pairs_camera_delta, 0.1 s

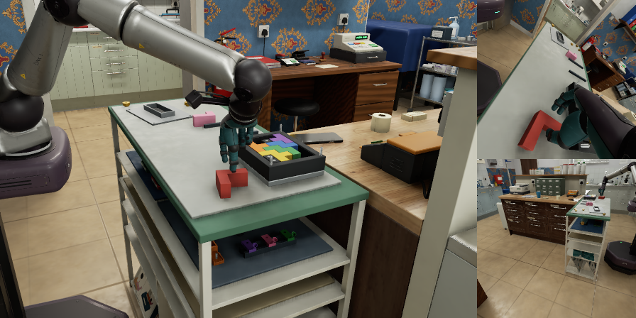R -17 5 911, -1 92 40, -20 -39 90, 37, tips 15 21 124, 24 73 126, 6 72 125, -10 40 66, -22 39 59. Base. Camera 1294, 2 -92 -40

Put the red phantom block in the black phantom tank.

position x=-1 y=+18 z=+8 rotation rx=+0.2 ry=-0.2 rz=+0.4 grip=+1 thumb thumb_x=+0 thumb_y=+0 thumb_z=+0 index index_x=+0 index_y=+0 index_z=+0 middle middle_x=+0 middle_y=+0 middle_z=+0 ring ring_x=+0 ring_y=+0 ring_z=+0 little little_x=+0 little_y=+0 little_z=+0 | base forward=+0 left=+0 turn_left=+0.0
